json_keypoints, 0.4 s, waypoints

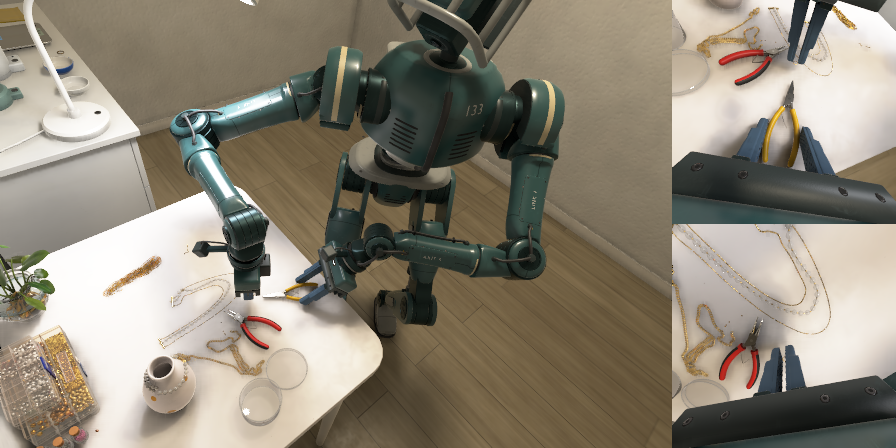R 402 -341 38, -2 -1 -100, -97 -25 2, 6. L 363 -226 16, 21 -67 -71, -95 -30 0, 45. Camera 856 -214 784, -68 4 -74, -8 99 13
{"right": {"points": [403.6, -340.7, 157.6, 414.6, -338.1, 37.4, 389.0, -344.7, 37.8]}, "left": {"points": [337.7, -145.8, 102.0, 332.6, -235.6, 16.3, 394.2, -216.0, 16.5]}}

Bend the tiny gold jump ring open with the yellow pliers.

{"right": {"points": [397.7, -321.8, 148.2, 407.6, -319.2, 28.0, 384.3, -325.9, 28.4]}, "left": {"points": [337.7, -145.7, 102.1, 339.4, -233.4, 16.4, 387.4, -218.1, 16.5]}}
